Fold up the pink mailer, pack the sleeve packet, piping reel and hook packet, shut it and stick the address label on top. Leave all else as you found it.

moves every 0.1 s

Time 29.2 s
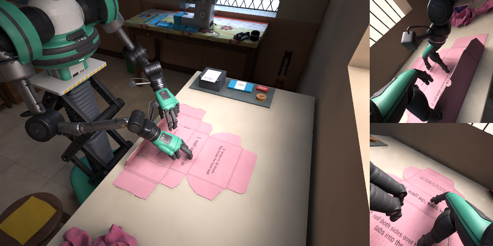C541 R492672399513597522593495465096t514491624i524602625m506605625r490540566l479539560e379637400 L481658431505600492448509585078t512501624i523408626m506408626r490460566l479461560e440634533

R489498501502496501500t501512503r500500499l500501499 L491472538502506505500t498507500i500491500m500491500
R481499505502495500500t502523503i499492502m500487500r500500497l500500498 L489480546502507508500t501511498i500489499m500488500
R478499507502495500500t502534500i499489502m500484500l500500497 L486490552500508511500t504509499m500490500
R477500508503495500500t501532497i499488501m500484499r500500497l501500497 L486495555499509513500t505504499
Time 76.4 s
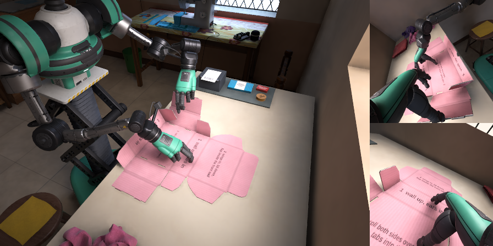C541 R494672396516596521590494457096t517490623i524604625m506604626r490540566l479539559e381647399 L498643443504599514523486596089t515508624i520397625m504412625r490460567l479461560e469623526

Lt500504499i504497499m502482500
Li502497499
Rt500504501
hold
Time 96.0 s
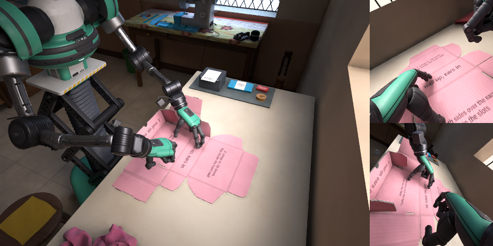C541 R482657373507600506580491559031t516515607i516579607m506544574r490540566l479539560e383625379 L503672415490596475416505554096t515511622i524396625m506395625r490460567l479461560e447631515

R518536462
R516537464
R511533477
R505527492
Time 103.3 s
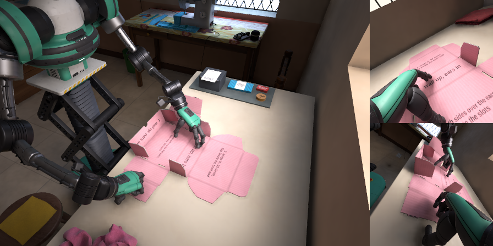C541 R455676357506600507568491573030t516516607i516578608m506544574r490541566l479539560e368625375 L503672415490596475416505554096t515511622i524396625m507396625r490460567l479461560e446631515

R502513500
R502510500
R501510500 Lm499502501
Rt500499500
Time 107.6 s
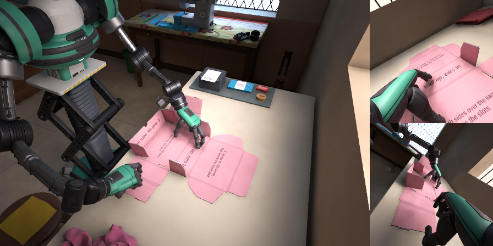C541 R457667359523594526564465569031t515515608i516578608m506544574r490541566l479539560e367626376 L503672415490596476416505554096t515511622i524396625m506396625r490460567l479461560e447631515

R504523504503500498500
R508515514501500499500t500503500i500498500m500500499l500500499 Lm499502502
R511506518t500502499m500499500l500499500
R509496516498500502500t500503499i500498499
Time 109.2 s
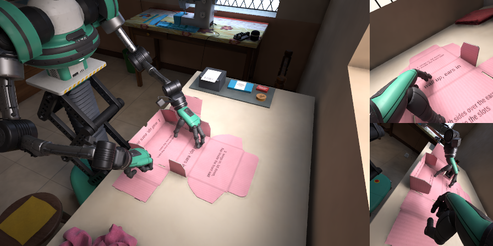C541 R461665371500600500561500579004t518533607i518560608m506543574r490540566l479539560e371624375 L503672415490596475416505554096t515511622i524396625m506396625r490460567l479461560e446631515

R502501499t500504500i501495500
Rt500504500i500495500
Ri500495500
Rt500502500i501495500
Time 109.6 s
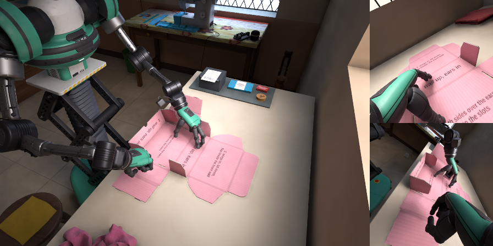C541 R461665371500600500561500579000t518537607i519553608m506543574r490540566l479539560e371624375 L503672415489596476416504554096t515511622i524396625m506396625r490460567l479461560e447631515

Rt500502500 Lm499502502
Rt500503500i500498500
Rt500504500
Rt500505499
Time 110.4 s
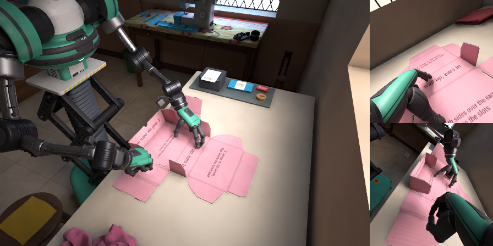C541 R461665371500600500561500579000t517540606i520551608m506543572r490540563l479539557e371624375 L503672415490596476416505554096t515511622i524396625m506396625r490460567l479461560e447631515

Rm500500497r500500497l500501498
Rr500501498
Rl500501499
Rm500501499
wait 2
Rt500502499
R502501500
hold
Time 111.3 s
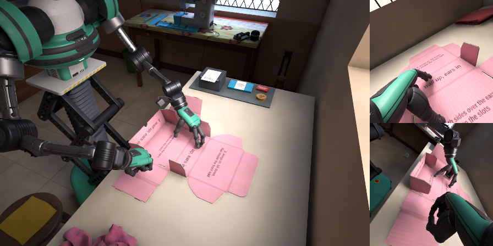C541 R461664371500600500561500579000t517540606i520551608m506544568r490541561l479540555e371624375 L503672415490596476416505554096t515511622i524396625m506396625r490460567l479461560e447631515

hold
Rt500501499
hold
Ri500498499
hold
hold
hold
hold
hold
hold
hold
hold
hold
hold
hold
hold
hold
hold
hold
hold
hold
Lm499500501
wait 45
Lm499500502
hold
hold
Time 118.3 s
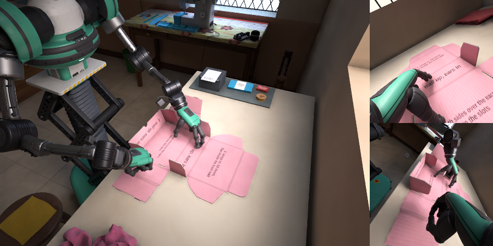C541 R461664371500600500561500579000t517539606i519551608m506544568r490541561l479540555e371625375 L503672415490596475416505554096t515511622i524396625m506396626r490460567l479461560e446631515

Lm499500501
hold
hold
hold
Lm499500500
hold
hold
hold
Lm499500501
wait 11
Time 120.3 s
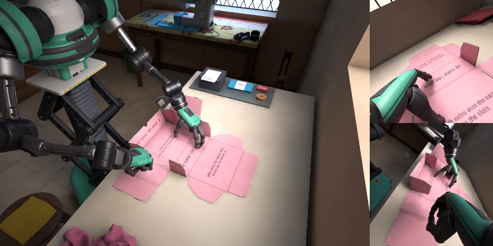C541 R461664371500600500561500579000t517539606i519551608m506544568r490541561l479540555e371625375 L503672415490596476416505554096t515511622i524396625m506395625r490460567l479461560e447631515

R499504493501501500500t500500499i500500499
R497506486502502499500t499492503i498511501m500500502r500500502l500500501
R496507482503503498500t497483502i497521500l500499503
R496506482503503498500t498480501i497523500m500500502l500498503
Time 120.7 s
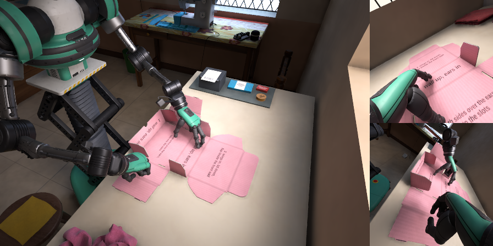C541 R459666366502600502563497577007t516531608i518562608m506544570r490541563l479540557e370624374 L503672415490596476416505554096t515511622i524396625m506395625r490460567l479461560e447631515

R496506483502503499500t498484499i498517499m500500502r499500502l500499503
R497507482502503499500t500491499m500499504
R497507483502503498500r500500502
R497507484502503498500t501499500
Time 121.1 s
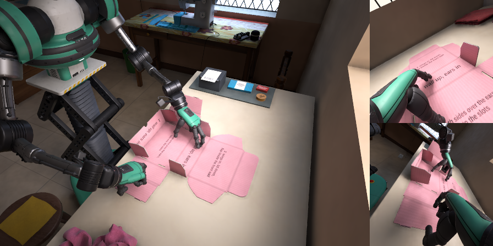C541 R457668360505600506567493574030t515515607i516578608m506543574r490541565l478539559e368624374 L503672415490596476416505554096t515511622i524396625m506395625r490460567l479461560e447631515

R498513490r500499501
R501519497r500499501
R502519501
R502516501
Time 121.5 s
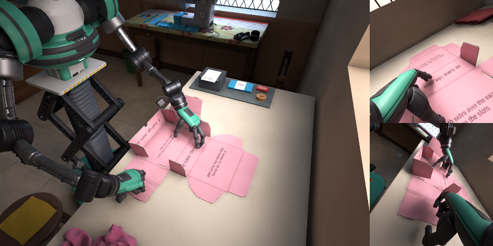C541 R456675358506600507568491573030t516515608i516578607m506543574r490540566l478539560e369625375 L503672415490596476416505554096t515511622i524396625m506395625r490460567l479461560e447631515

R502514500
R502513500
Lm499501502
Rt499499500
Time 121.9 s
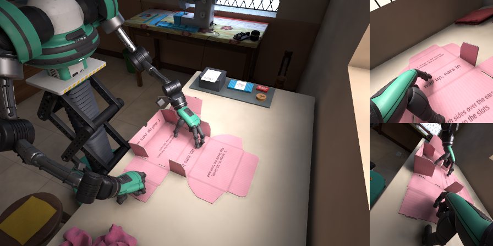C541 R456677358506600505568492573030t516516607i516579607m506543574r490540566l478539560e369625375 L502672415489596476416505554096t515510622i524396625m506394625r490460567l479461560e447630515

R502511500
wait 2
Lm500502500
hold
Rt499498501
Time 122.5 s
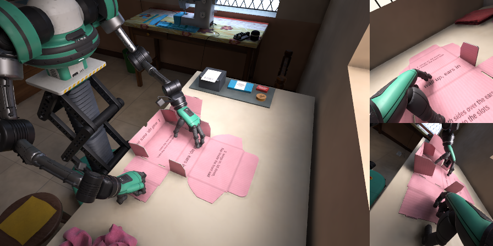C541 R457677357506600505568493573030t516516607i516579607m506543574r490540566l478539560e369625375 L502672415489596476416505554096t515510622i524396625m506395625r490460567l479461560e447631515

Lm499503501
hold
Rt498498501
hold
Lm499504501
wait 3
Rt497498501
Lm499505501
hold
hold
R501511500
hold
R502511501
R503510504 Lm499506502
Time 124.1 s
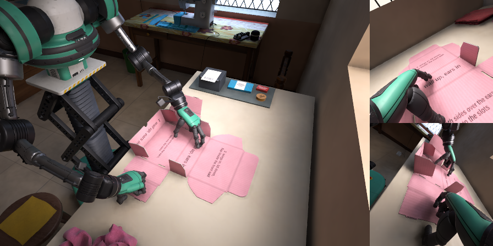C541 R457677358506600505568493573030t516515607i516579607m506543574r490540566l478539560e369625375 L503672415489596476416504554096t515510622i524396625m507395625r490460567l479461560e447631515

R505509507
R506508509
R506507508504500499500 Lm499506502
R504504505508500495500
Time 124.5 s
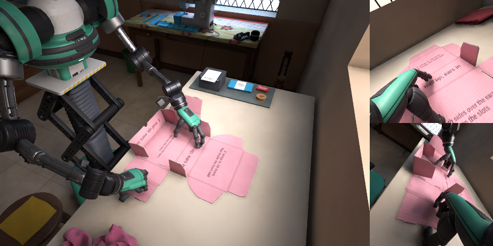C541 R458677360506600506568492573032t513514607i516579607m506543574r490540566l478539560e369626376 L503672415490596476416505554096t515511622i524396625m506395625r490460567l479461560e447631515

R502501502510500492500t501500500
R501497501510500492500t502501500
R502492501509500494500t503501500 Lm499505501
R503488502507499495500t503502499
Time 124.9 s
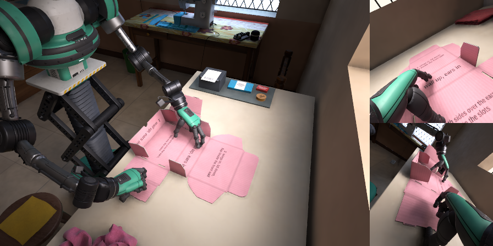C541 R458674361516597518566476571033t513513608i516579607m506543574r490540566l478539560e369627377 L503672415490596475416505554096t515512622i524396625m506396625r490460567l479461560e446631515

R503485504505499497500t504502499
R505483508t503503498
R507483511t503504498
R509485515500500500500t503504498
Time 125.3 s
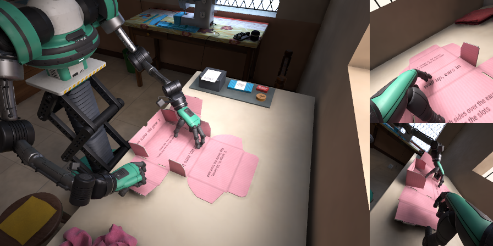C541 R459667362519596521565472570032t515514607i516579607m506543574r490540566l478539560e368626377 L503672415490596476416505554096t514512622i524396625m506396625r490460567l479461560e447631515

R510487518499500501500
R512490521498500503500t502504499 Lm500504502
R513494523498501504500
R513498522t502502499
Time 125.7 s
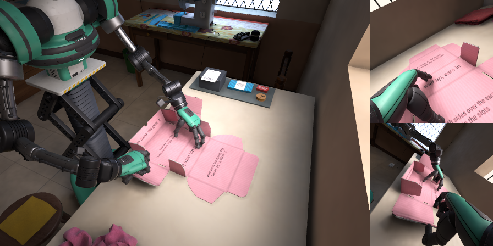C541 R463660368516597517566477571028t516517606i516579607m506543574r490540566l478539560e368626377 L503672415490596476416505554096t514511622i524396625m506396625r490460567l479461560e447631515

R509500515502500500500
R500499497504500498500t501499500
R491499480504500497500t501497501 Lm499504501
R487505472504500497500
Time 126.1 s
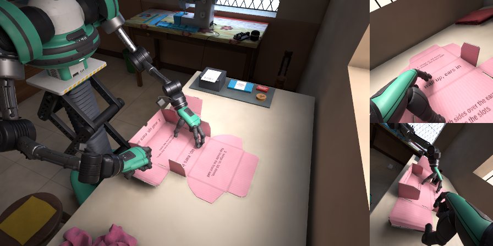C541 R463658368518596520566473570028t517518606i516579607m506543574r490540566l478539560e368626377 L503672415490596475416505554096t515511622i524396625m507396626r490460567l479461560e446631515

R488513473504500497500t499498501
R491521477504500497500
R494526484503500497500t498499500
R499526496503500497500
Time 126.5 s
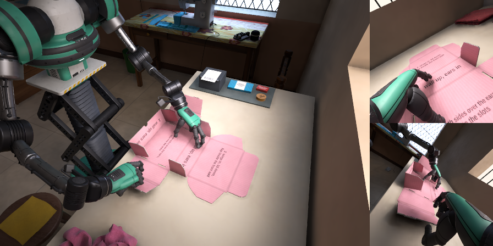C541 R458666359523594525564466569030t516516607i516579607m506543574r490540566l478539560e368626376 L503672415490596476416505554096t515511622i524396625m507396625r490460567l479461560e447631515

R505522506503500498500t499500500i500499500
R509513515502500499500
R511504518500500500500t501503499i501496500 Lm499503501
R509495515497500502500i500497500
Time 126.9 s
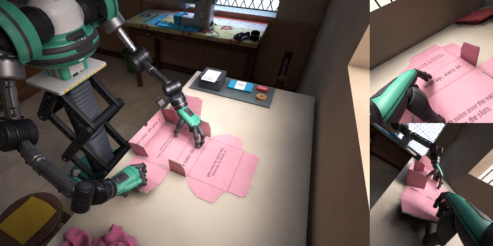C541 R460672365525593528563463568029t516516607i516577608m506543574r490540566l478539560e369628379 L503672415490596476416505554096t515511622i524396625m506396625r490460567l479461560e447631515

R506488509495500505500t500501500i500499500
R505487507492500507500t500505500i500495500
R505490508490499509500t500503499i500497499
R503492508489497510500t501508498i501492497m500500497r500500497l501501498
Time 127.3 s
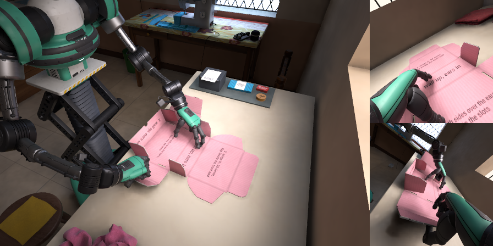C541 R462667368516597517566477572022t516520606i517572607m506543574r490540566l478539560e368627378 L503672415490596476416505554096t515511622i524396625m506396625r490460567l479461560e447631515

R501494506488494511500t501508498i501493497
R503496506489494510500t502512497i502490496m500500497r500500497l501500497
R505498506491496508500i501493498m500500497r500500497l501500498
R504500504494498505500t502512497i502491498m500500497r500500497l500500498
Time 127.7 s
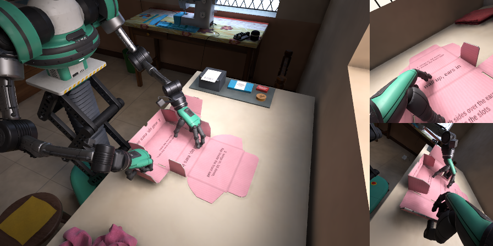C541 R462665371501600502562498578009t517528604i519562603m507543570r490540563l479539556e372624375 L503672415490596476416505554096t515511622i524396625m506396625r490460567l479461560e447631515

Rt502513496i501492499m500500497r500500497l500500498
Rt502514496i501493499m500500497r500500497l500500498
Rt502512496i500497500m500500497r500500497l500501498 Lm499502502
Rt502513495i500497500m500500497r500500497l500501498
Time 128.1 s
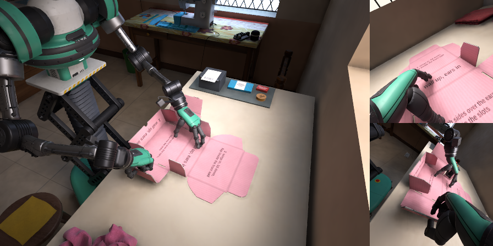C541 R461665371499600499561501579003t517531606i520554602m507543566r490542562l479540554e372624374 L503672415490596476416505554096t514511622i524396625m506396625r490460567l479461560e447631515

Rt502514494m500500497r500500497l500501498
Rm500501498r500500497l500501498
Ri500499500r500500497l500501498
Rt502512493m500502499r500500497 Lm500502501
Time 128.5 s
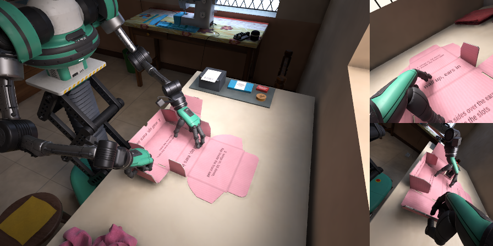C541 R461664370499600499561502579000t517533606i520552602m507544563r490545561l478541552e372624374 L503672415490596476416505554096t514511622i524396625m506396626r490460567l479461560e446631515

R504501503502501499500r500500498
hold
Rr500500498
Lm500502501
